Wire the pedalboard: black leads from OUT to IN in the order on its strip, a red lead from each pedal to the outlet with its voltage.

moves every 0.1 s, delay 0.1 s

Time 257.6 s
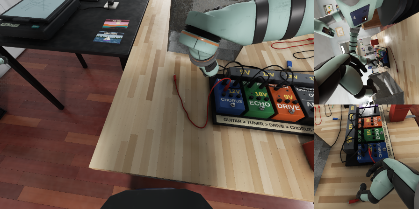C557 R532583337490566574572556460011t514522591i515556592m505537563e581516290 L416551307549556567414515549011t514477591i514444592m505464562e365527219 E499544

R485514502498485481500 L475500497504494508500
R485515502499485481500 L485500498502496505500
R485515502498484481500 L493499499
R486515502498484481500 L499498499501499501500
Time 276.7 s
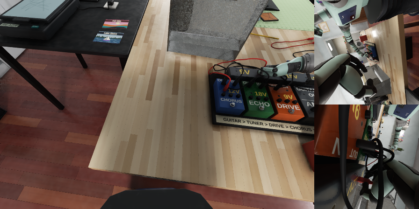C557 R597599349455559567413487452001t511528590i516545592m506538553e618550267 L403552306534556576409501541011t514477591i514444592m505464562e365528212 E499544

hold
R499497498
hold
hold
Rt503515492i503485490
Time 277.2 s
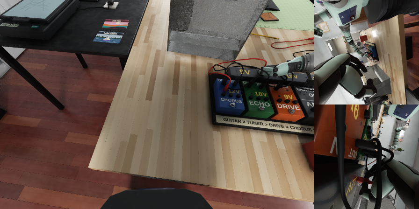C557 R597599349455559567413487452001t512528591i516545592m506538553e618550267 L403552306534556576409501541011t514477591i514444592m505464562e365528211 E499544

Rt499500500i500499500
Rt500499500i500501500
Rt500499500i500502500
Rt500498499i500502499
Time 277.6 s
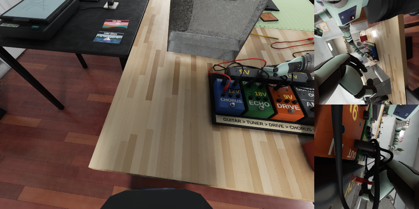C557 R597599349455559567413487452004t512526591i516547593m506538553e618550267 L403552306534555576409501541011t514477591i514444592m505464562e365528212 E499544

Rt500498499i500502499
Rt501493499i499510499m500499503
Rt502493499m500500505
Rt502497500i499506500m500500505
Rt501502500m500500505
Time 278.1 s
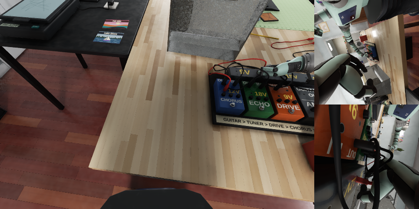C557 R597599349455559567413487452015t513519590i515556592m506538557e618550267 L403552306534555576409501541011t514477591i514444592m505464562e365528212 E499544

R501498498m500499504
R502495496m500499503
R503490493
R504484491
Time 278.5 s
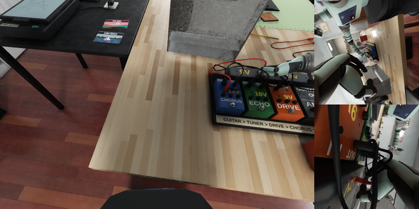C557 R598598348455559567413487452012t514521590i515556592m506537562e619549265 L403552306534556576409501541011t514477591i514444592m505464562e365528211 E499544

R505476491
R504469493
R503466494
R503464493
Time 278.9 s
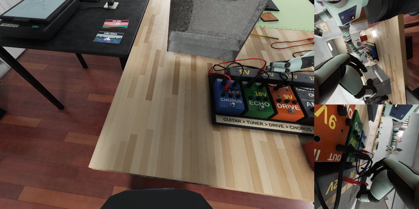C557 R599589345455559567413488453012t514522590i515556592m506537562e621544262 L403552306534555576409501541011t514477591i514444592m505464562e365528212 E499544

R506465489
R510469484
R511476483m500500501
R508483486
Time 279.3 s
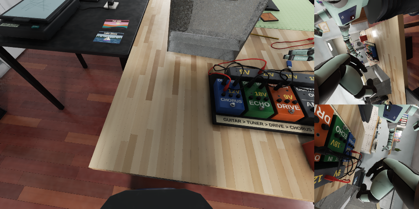C557 R603574341455559567413488453012t514522590i515556592m506537562e624537255 L403552306534556576409501541011t514477591i514444592m505464562e365528212 E499544

R505490492
R502496497
hold
hold
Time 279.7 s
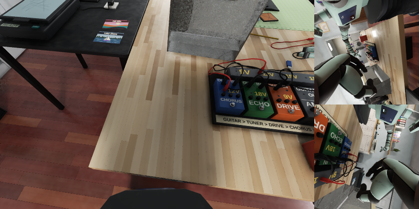C557 R605570337455559567413488452012t514522590i515556592m506536563e625535252 L403552306534556576409501541011t514477591i514444592m505464562e365528212 E499544

hold
R499494496
R498489494
R496481491
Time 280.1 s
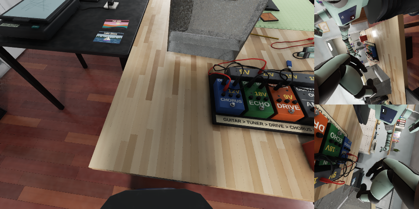C557 R605569337455559567413487452012t514522590i515556592m506536563e625534251 L403552306534556576409501541011t514477591i514444592m505464562e365528212 E499544

R495474487
R493466483
R492462481
R493465483
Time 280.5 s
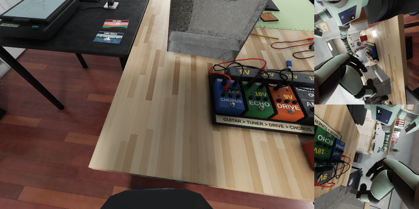C557 R603559332455559567413488453012t514522590i515556592m506536563e626529245 L403552306534556576409501541011t514477591i514444592m505464562e365528212 E499544

R494470486
R496479490
R498487494
R499494496
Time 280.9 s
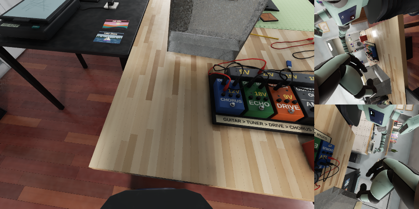C557 R600546326455559567413488453012t514522590i515556592m506536563e626525238 L403552306534555576409501541011t514477591i514444592m505464562e365528212 E499544

R500497498
R500498499
hold
hold
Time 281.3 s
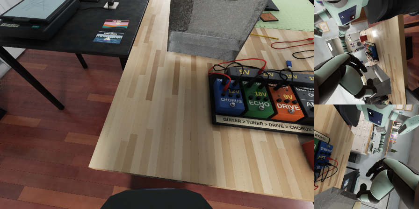C557 R600545325455559567413487452012t514522590i515556592m506536563e626525238 L403552306534556576409501541011t514477591i514444592m505464562e365528212 E499544

B498496501
B494488502
B489479503
B485471504
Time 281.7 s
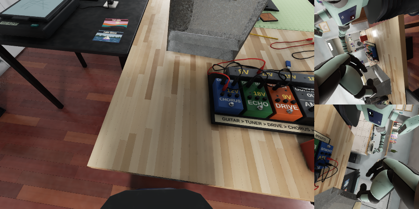C558 R600545325455559567413488452012t514522590i515556592m506536563e627525238 L403553306535556576409501541011t514477591i514444592m505464562e366528212 E499544

B482464505
B479457506
B476451507
B473447507
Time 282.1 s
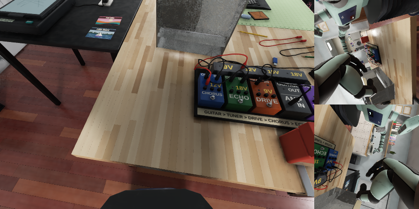C557 R600545325455559567413488452012t514522590i515556592m506536563e627525238 L403552306535555576409501541011t514477591i514444592m505464562e366528211 E499544

B471443508
B470440508
B470439508
B470440509
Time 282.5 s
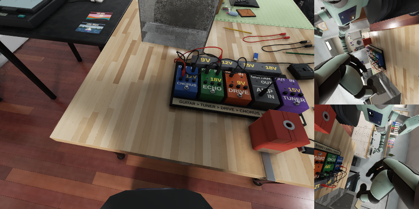C557 R600545325455559567413488452012t514522590i515556592m506536563e623525239 L403552306534555576409501541011t514477591i514444592m505464562e362528214 E499544

B471442509
B472444508
B474449507
B477453506
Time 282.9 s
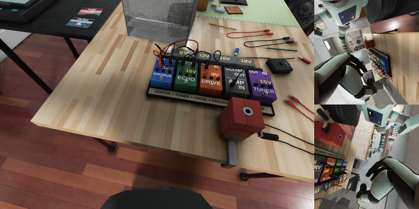C557 R600545325455559567413487452012t514522590i515556592m506536563e623525240 L402552306534556576409501541011t514477591i514444592m505464562e362528214 E499544

B480459505
B483466505
B487474504
B491482503
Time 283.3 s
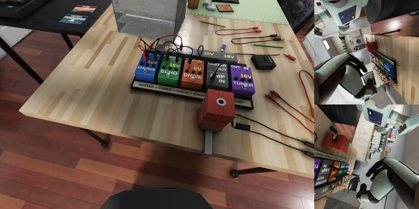C557 R600545326455559567413487452012t514522590i515556592m506536563e624525239 L402552306534556576409500541011t514477591i514444592m505464562e363528213 E499544

B495491501
B498496500
B497492501
B495483503
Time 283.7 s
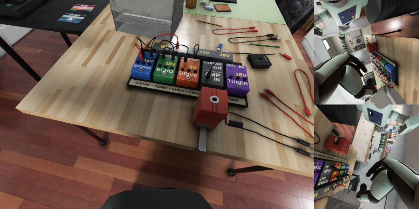C557 R600545326455559567413488452012t514522590i515556592m506536563e626525239 L402552306534556576409501541011t514477591i514444592m505464562e365528212 E499544

B492473504
B489464505
B486457506
B484450508
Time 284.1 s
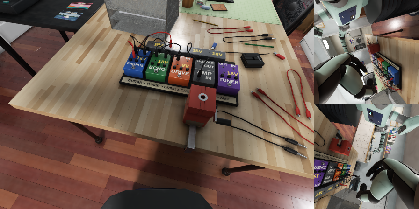C557 R600545325455559567413487452012t514522590i515556592m506536563e627525238 L403552306534555576409501541011t514477591i514444592m505464562e366528212 E499544

B483445508
B482441509
B480438509
B480436509
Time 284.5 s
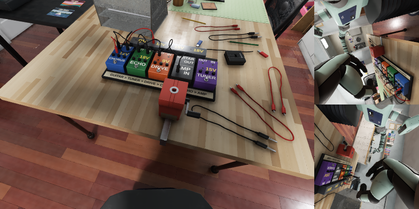C557 R600545325455559567413488452012t514522590i515556592m506536563e623525239 L403552306535555576409501541011t514477591i514444592m505464562e362528213 E499544

B480435509
B480437509
B481439509
B483444509
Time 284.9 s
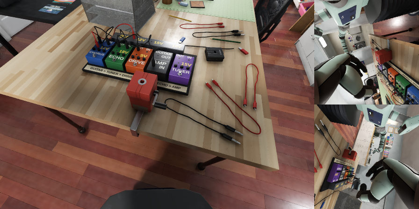C557 R600545325455559567413487452012t514522590i515556592m506536563e622525239 L402552306534556576409500541011t514477591i514444592m505464562e361528214 E499544

B484449508
B486455506
B488461505
B490470505
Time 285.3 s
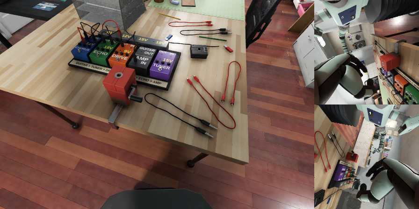C557 R600545326455559567413487452012t514522590i515556592m506536563e625525239 L402552306534556576409500541011t514477591i514444592m505464562e365528212 E499544

B493479503
B496488502
B499493501
B500486502
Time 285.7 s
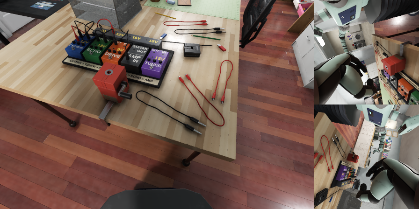C557 R599545326455559567413487452012t514522590i515556592m506536563e625525239 L402552306534556576409500541011t514477591i514444592m505464562e364528213 E499544

B500472504
B500461506
B500460505
B500469504
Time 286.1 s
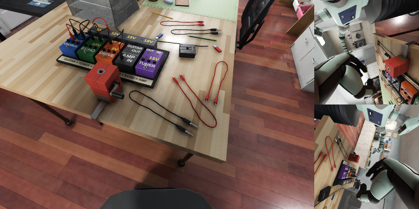C557 R601545325455559567413488452012t514522590i515556592m506536563e625525238 L403552306534555576409501541011t514477591i514444592m505464562e364528212 E499544

B500485502
hold
hold
hold
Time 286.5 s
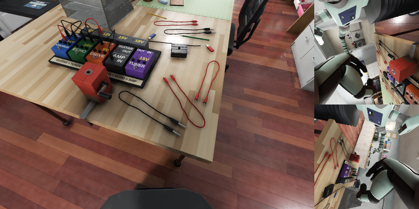C557 R599544325455559567413488452012t514522590i515556592m506536563e627525238 L402553306535555576409501541011t514477591i514444592m505464562e366528212 E499544

hold
hold
hold
hold
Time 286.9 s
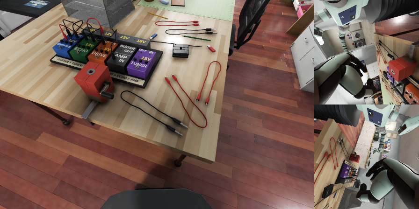C557 R600545325455559567413487452012t514522590i515556592m506536563e626525238 L402552306534556576409500541011t514477591i514444592m505464562e365528212 E499544

hold
hold
L505499499499500498500t500503500i500497500
L512499499498501495500t499508500i499492500
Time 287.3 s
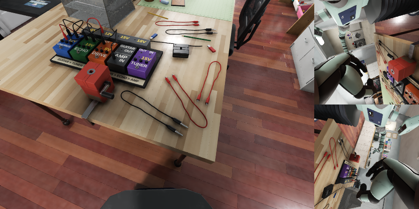C557 R600545325455559567413488452012t514522590i515556592m506536563e627525238 L403552306535555576409501541011t514478591i514444592m505464562e366528212 E499544

L521501499496501491500t498513501i499487500
L529503499494501487500t499516506i499484506
L537505499490502484500t499513507i499488507
L543507499487502484500
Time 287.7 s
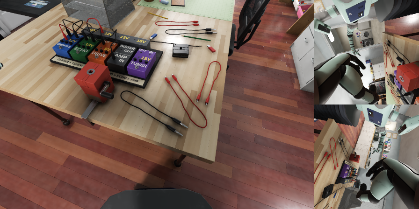C557 R600545325455559567413487452012t514522590i515556592m506536563e626525238 L414554306544555571411519541034t513492594i513428596m505464562e365528214 E499544

L546509499484501486500i500498502
L547511500482500487500
L547513500480498490500
L545514499478497493500
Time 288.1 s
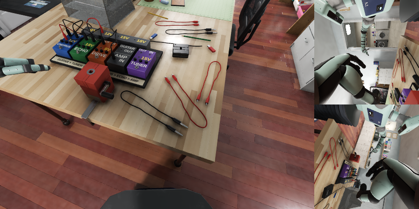C557 R600545325455559567413487452012t514522590i515556592m506536563e626525238 L437560306557563553418549531041t513498598i513424599m505464562e365525227 E499544

L543515499477497495500
L541516500476496497500
L539516500476494499500e511492537
L537517500477493500500
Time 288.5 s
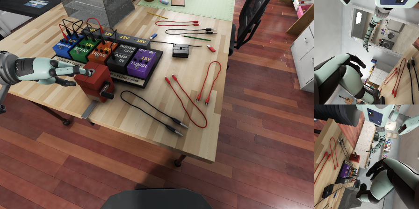C557 R600545325455559567413487452012t514522590i515556592m506536563e626525238 L456568305558575531420560505041t513498598i513424599m505464562e369523242 E499544

L534517500477492501500
L533518500477491502500
L531517500477490503500
L530518500477489503500
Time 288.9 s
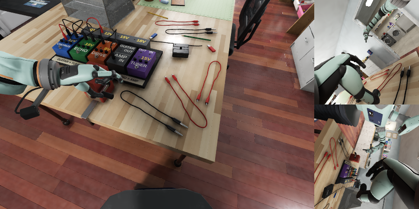C557 R600545325455559567413487452012t514522590i515556592m506536563e626525238 L469575305554583512420555478041t513498598i513424599m505464562e373521254 E499544

L529518501478488504500
L528518501478488504500
L526518500479488504500
L524518500480487504500
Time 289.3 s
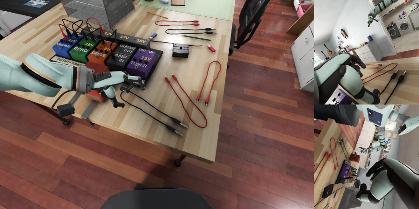C557 R600545325455559567413487452012t514522590i515556592m506536563e626525238 L481584305548587491423537447041t513498598i513424599m505464562e383520268 E499544

L523517501480486504500
L522518501481486504500
L519520500484488504500
L515521499487490503500
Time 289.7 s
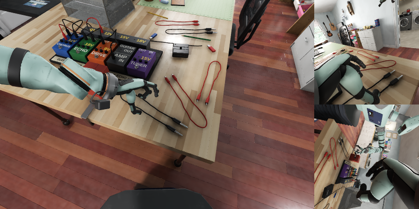C557 R600545325455559567413487452012t514522590i515556592m506536563e626525238 L493595305546585473436510424041t513498598i513424599m505464562e396524282 E499544

L510520499491492502500
L505517500494495501500
L502512500
L500508499
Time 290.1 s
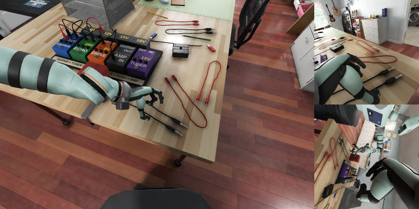C557 R600545325455559567413487452012t514522590i515556592m506536563e626525237 L496602305546582467442500418041t513498598i513424599m505464562e399530286 E499544

hold
L499500499
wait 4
L498499498
hold
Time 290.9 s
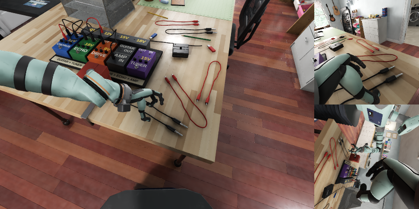C557 R600545325455559567413487452012t514522590i515556592m506536563e626525238 L496604305546583468442500418041t513498598i513424599m505464562e398533286 E499544

L498499499
hold
hold
hold
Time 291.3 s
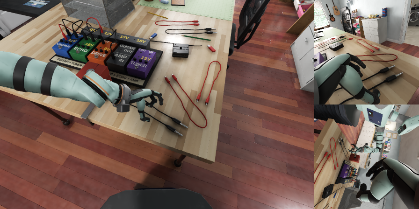C557 R600545325455559567413487452012t514522590i515556592m506536563e626525238 L496604305546583468442500418041t513498598i513424599m505464562e398533286 E499544

L502500496500501501500
L505503492
L510508487500502500500
L514511483500504499500
